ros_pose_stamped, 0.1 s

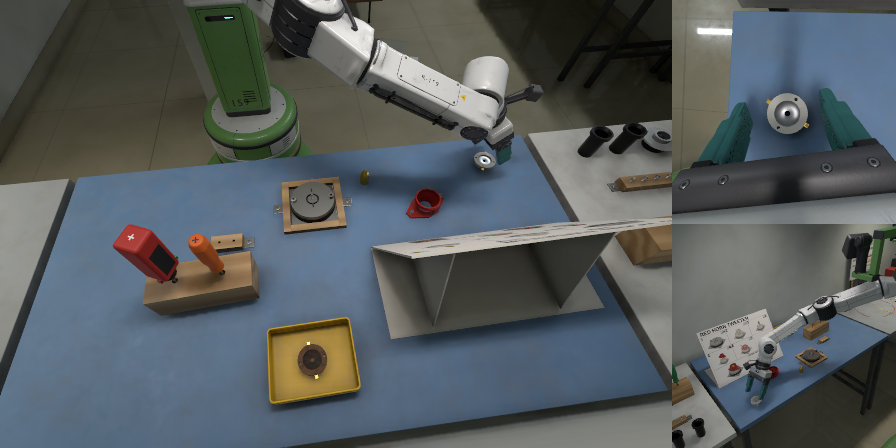R 597 665 59, -12 48 -87, 97 23 0, 72. Base. Camera 1116 232 638, -52 6 -85, 12 99 -1
pose: {position: {x: 0.5975, y: 0.6654, z: 0.0588}, orientation: {x: -0.598, y: -0.759, z: -0.160, w: 0.202}}
gripper: {position: 0.0723}
base: {forward: 0.0000, left: 0.0000, turn_left: 0.000}

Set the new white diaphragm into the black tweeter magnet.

pose: {position: {x: 0.5979, y: 0.6654, z: 0.0578}, orientation: {x: -0.598, y: -0.759, z: -0.160, w: 0.202}}
base: {forward: 0.0000, left: -0.0001, turn_left: 0.000}
